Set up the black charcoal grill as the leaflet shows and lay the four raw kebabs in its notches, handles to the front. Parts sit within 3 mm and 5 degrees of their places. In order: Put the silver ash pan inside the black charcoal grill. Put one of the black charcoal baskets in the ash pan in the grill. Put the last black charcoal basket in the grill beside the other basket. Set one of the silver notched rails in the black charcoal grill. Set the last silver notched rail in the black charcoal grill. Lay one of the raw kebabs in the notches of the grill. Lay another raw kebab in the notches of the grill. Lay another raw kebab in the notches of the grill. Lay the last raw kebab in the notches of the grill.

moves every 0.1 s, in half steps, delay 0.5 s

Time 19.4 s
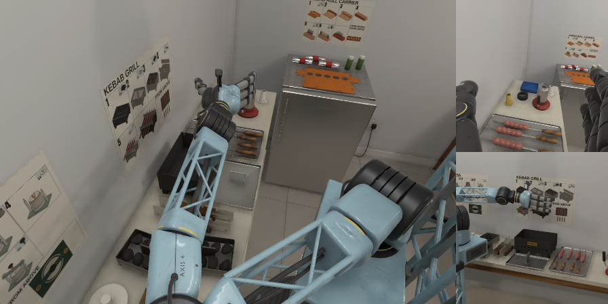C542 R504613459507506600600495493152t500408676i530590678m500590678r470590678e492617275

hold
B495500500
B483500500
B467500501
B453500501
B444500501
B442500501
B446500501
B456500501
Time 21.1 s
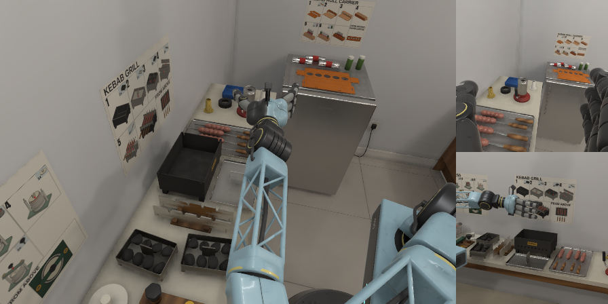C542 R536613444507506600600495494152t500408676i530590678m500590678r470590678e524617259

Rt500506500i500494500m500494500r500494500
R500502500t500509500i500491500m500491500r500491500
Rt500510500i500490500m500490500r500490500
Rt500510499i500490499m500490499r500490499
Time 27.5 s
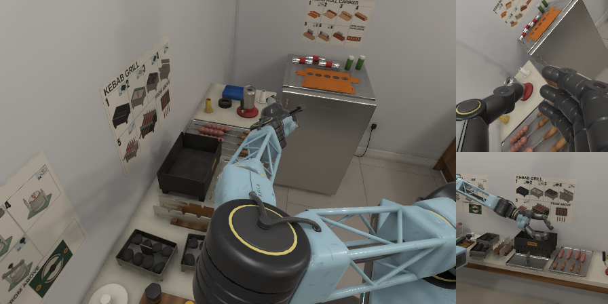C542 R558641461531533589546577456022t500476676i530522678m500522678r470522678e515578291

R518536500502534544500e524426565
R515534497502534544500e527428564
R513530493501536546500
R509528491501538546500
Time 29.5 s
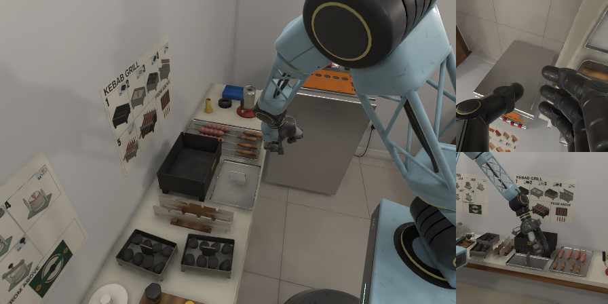C542 R561665451533584544406525523022t500476676i530522678m500522678r470522678e549521342

R474474481495542531500e565468519
R474472481495542531500e562470515
R473470483493542530500e561472512
R469468481494542528500e558474510
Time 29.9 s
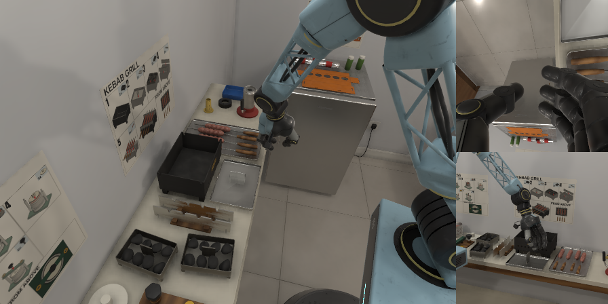C542 R555661447524591534414503551022t500476676i530522678m500522678r470522678e562513347

R470470480494544528500e555476507
R471472478492544528500e552480505
R472480476490542527500e543484505
R473484479491538525500e536488505
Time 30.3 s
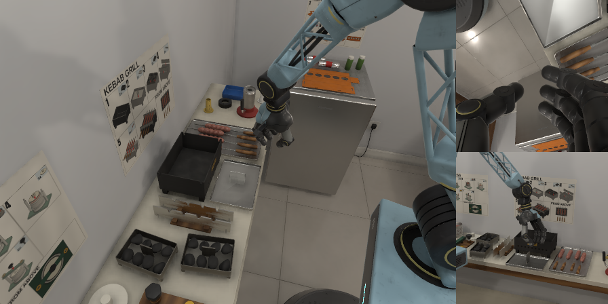C542 R550656443513596526433488574022t500476676i530522678m500522678r470522678e574507349

R474490477493536521500e528490503
R477496479492534519500e520494504
R478500477492532516500e516496504
R481504481493530514500e512498504
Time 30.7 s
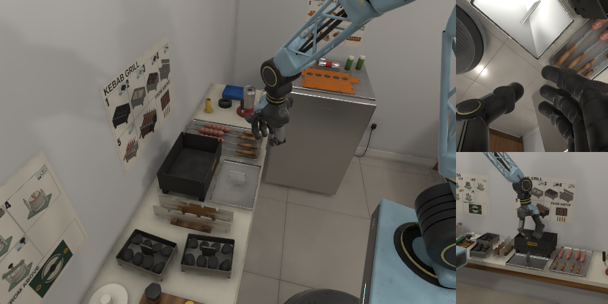C542 R543651439501598520462482591022t500476676i530522678m500522678r470522678e583503350

R483506482493528512500e509498505
R486508484493526512500
R488508484494524511500
R490506485494520508500
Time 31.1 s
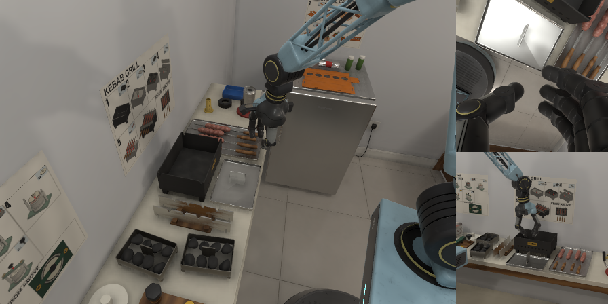C542 R538650434493598516487483598022t500476676i530522678m500522678r470522678e588502351

R489506487494516506500
R491506491496514507500
R493506492497512505500
R495502493498510504500e506498506
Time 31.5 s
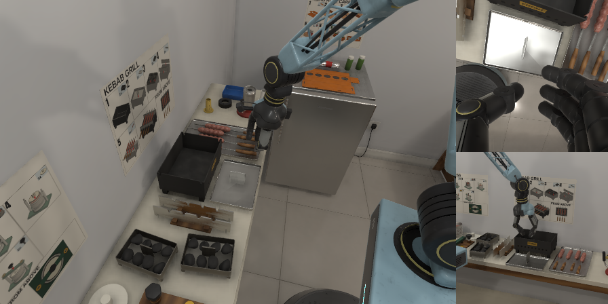C542 R535651431487598514507487599022t500476676i530522678m500522678r470522678e589501351

R496502495496508503500
hold
R501500498
hold
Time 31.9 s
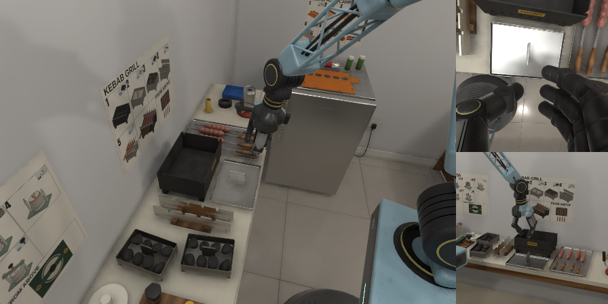C542 R533652429485598513518490598022t500476676i530522678m500522678r470522678e589501351

hold
hold
R495508504502500501500
R492520507
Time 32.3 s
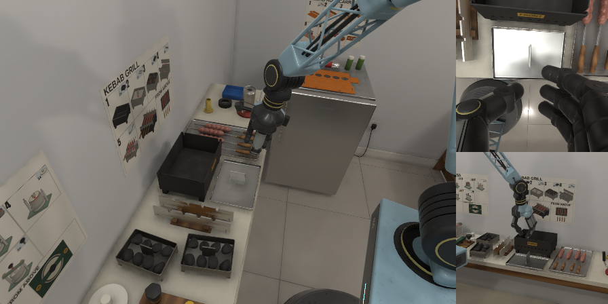C542 R532653428484598512522492597022t500476676i530522678m500522678r470522678e589501352

R484542509503502499500
R476558512
R468576510
R462584512
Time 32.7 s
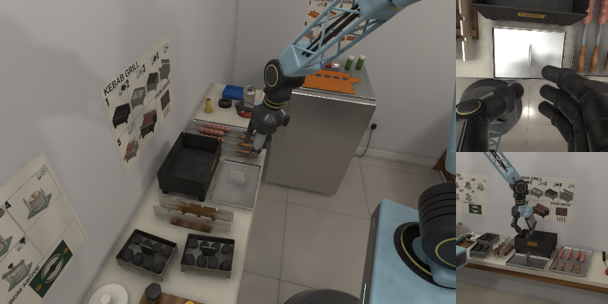C542 R532653428484598512522492597022t500476676i530522678m500522678r470522678e589501353

R463584510
R468574505
R478552504
R486532501
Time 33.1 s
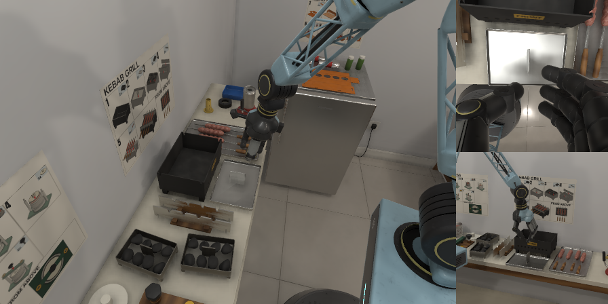C542 R528664430485598513522491597022t500476676i530522678m500522678r470522678e579506358

R493514501
hold
R500500500
hold
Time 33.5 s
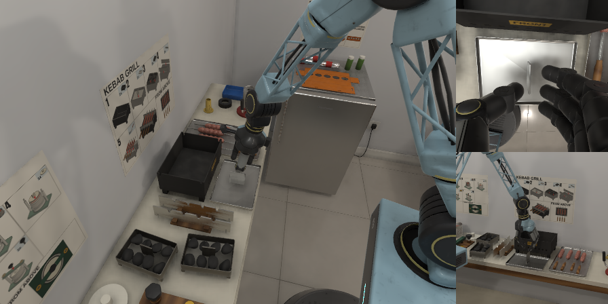C542 R522679432485598513522490597022t500476676i530522678m500522678r470522678e568514367

hold
R500504500
R502510501499500502500
R502522501
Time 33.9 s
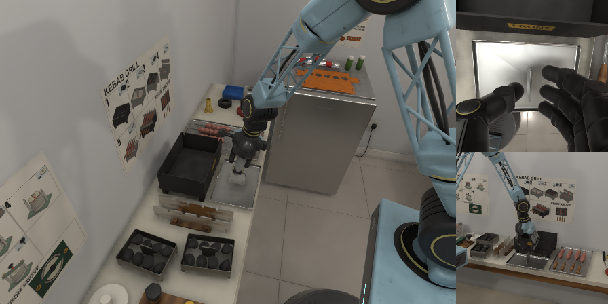C542 R521681432485598513523490597022t500476676i530522678m500522678r470522678e567515369

R504530500
R501536498
R501538498
R500534500
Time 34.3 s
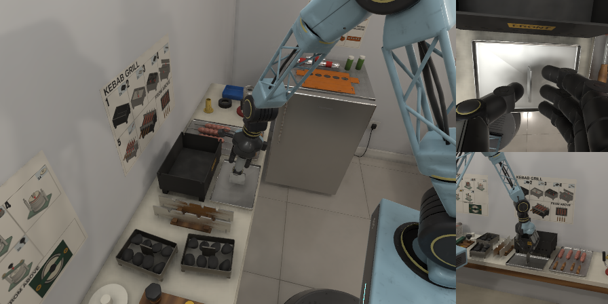C542 R521682432484598513523491597022t500476676i530522678m500522678r470522678e567516370

R500528500
R500516500
R500510500
hold
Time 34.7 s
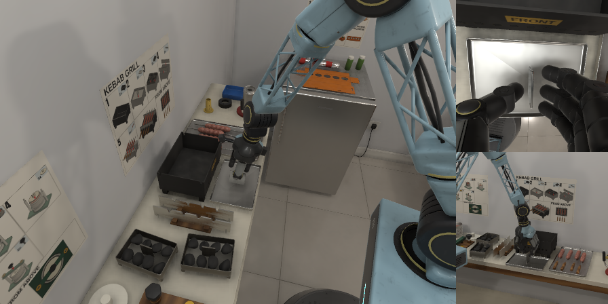C542 R521688432484598513523491597022t500476676i530522678m500522678r470522678e565519375

hold
hold
Rt500503500i500496500m500496500r500496500
Rt500505500i500494500m500494500r500494500
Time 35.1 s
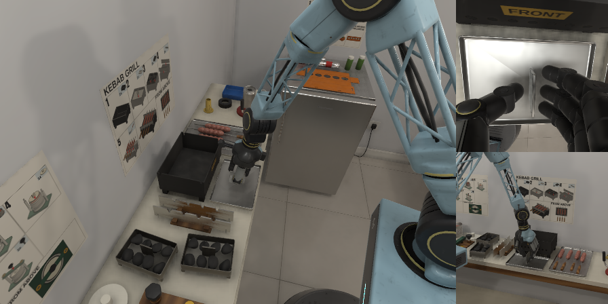C542 R521693432484598513523491597022t500476676i530522678m500522678r470522678e563521379

Rt500505500i500494500m500494500r500494500
Rt500505500i500494500m500494500r500494500
Rt500505500i500494500m500494500r500494500
Rt500505500i500494500m500494500r500494500
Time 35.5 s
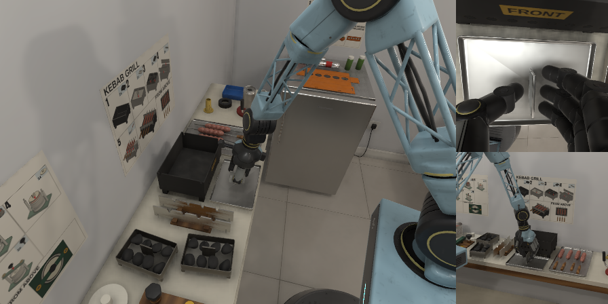C542 R521693432484598513523491597021t500476676i530521678m500521678r470521678e564521379

Rt500505500i500494500m500494500r500494500
Rt500505500i500495499m500495499r500495499
R501500498t500502500i500499499m500499499r500499499
Rt500508496i500495497m500495497r500495497
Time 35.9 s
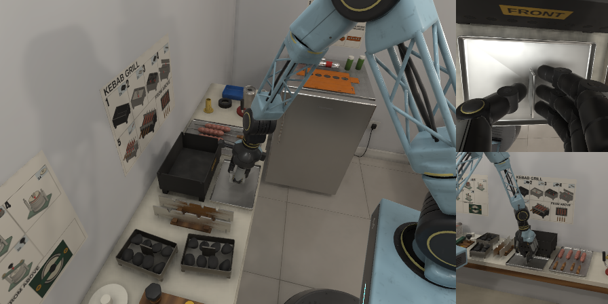C542 R521693432484598513523491597008t500482676i530514679m500514679r470514679e564521379

Rt500516492i500490496m500490496r500490496
Rt500523488i500486494m500486494r500486494
Rt500522489r500487495
hold
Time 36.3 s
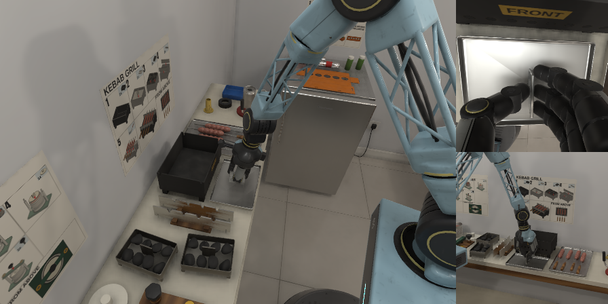C542 R521693432484598513523491597001t500486676i530510679m500510679r470510679e564521379

Ri500488495m500488495
hold
hold
hold
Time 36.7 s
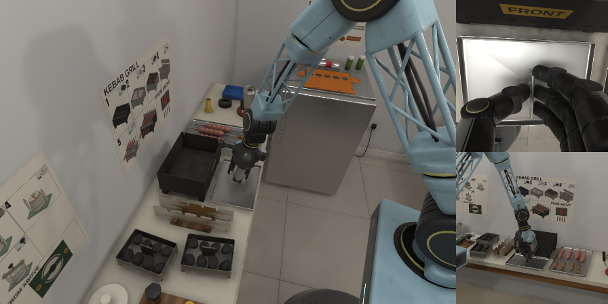C542 R521693432484598513523491597000t500487675i530508678m500508678r470508678e564521379

R500490500
R500480500
R500458500
R503438499
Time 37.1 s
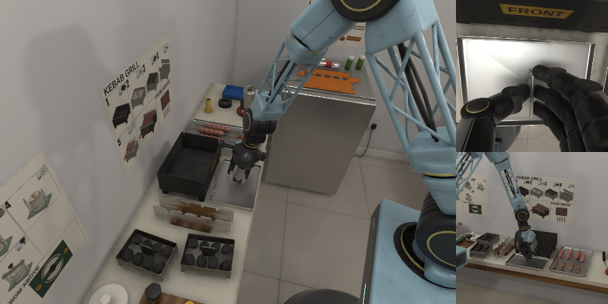C542 R521693432484598513523491597000t500487675i530508678m500508678r470508678e564521379

R501412498
R501398498
R495394502
R486402504
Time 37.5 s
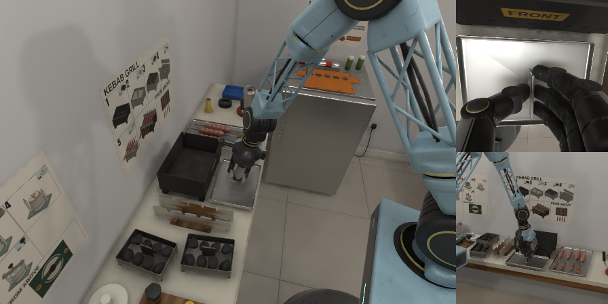C542 R521689432484598513523491597000t500487675i530509678m500508678r470508678e565519376

R469418506502502501500
R452432509504502502500
R433452512505500503500
R419470516
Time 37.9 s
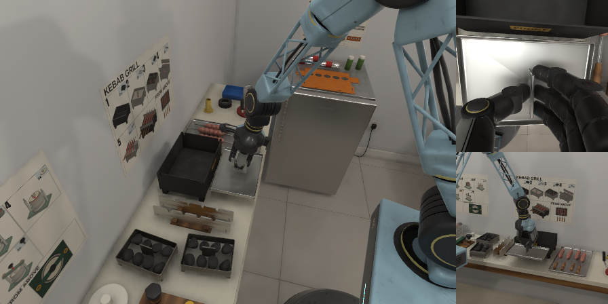C542 R521671432483598513523491597000t500487675i530509678m500508678r470508678e572511363

R409486518504500502500
R407496518505502503500
R405502517507500504500
R407508518505500503500
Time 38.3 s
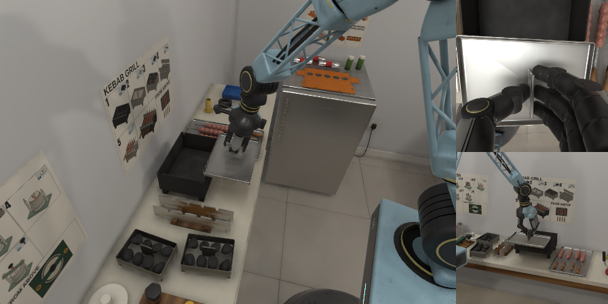C542 R512657434482597515523489597000t500487675i530509678m500508678r470508678e574508356

R415510516505500503500
R430510513504500505500
R452506509
R474502507
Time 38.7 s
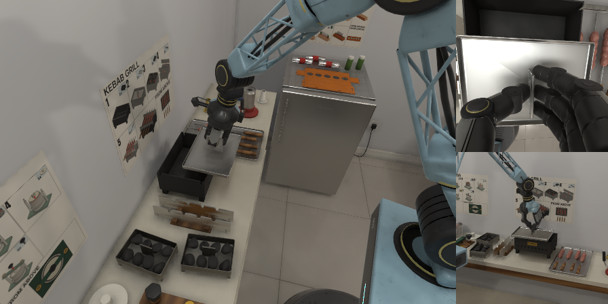C542 R494656437481597518524487596000t500487675i530508678m500508678r470508678e564513356

R487500502
hold
R501498498502500501500
hold
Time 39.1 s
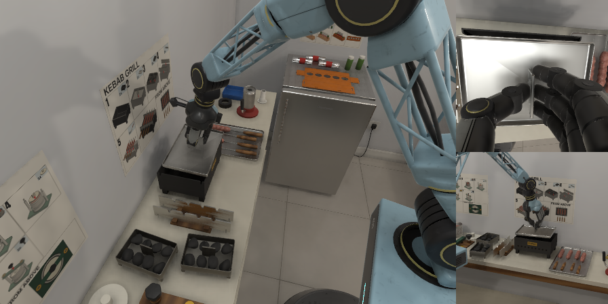C542 R479658440480596520524485596000t500487675i530508678m500508678r470508678e554520357

hold
R499504502
R501512503498500499500
R501518503
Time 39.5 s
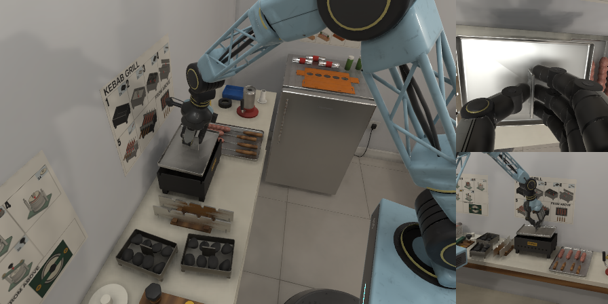C542 R477658441479596521524484596000t500487675i530509678m500508678r470508678e553520357

R501520498
R503516495
R506514492
R504516497496500498500
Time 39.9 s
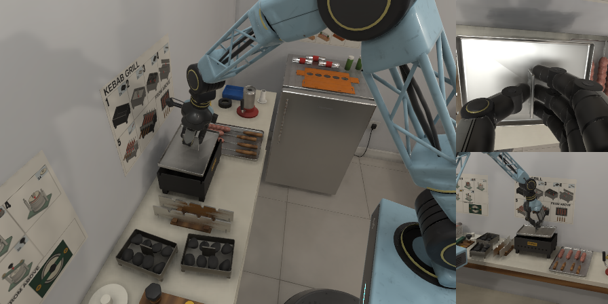C542 R477659441479596521524484596000t500487675i530508678m500508678r470508678e553521357

R500524500496500495500
R494536506492500494500
R492546507493500492500
R496554507494500494500
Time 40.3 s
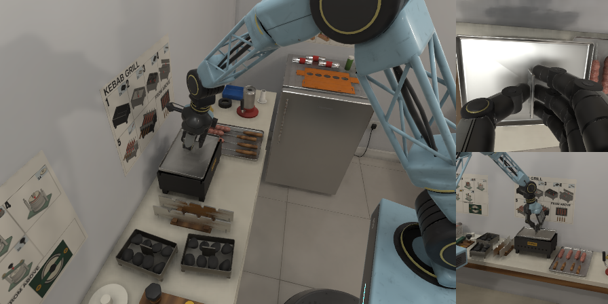C542 R478663440479596520524485596000t500487675i530509678m500508678r470508678e551522358

R498558504
R501554498
R501542498
R501532498
